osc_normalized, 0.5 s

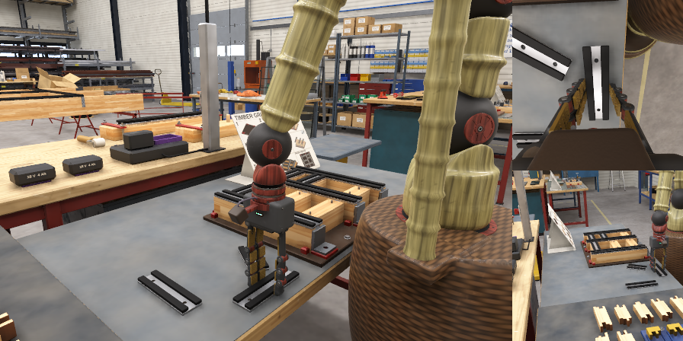R 211 314 24, 0 0 -100, -98 -22 0, 45. Base. Camera -300 708 436, 78 -56 -27, -58 -81 0

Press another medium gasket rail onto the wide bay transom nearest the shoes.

[0.005, -0.011, 0.184, 0.000, 0.000, 0.000, 0.50, 0.000, 0.000, 0.000]
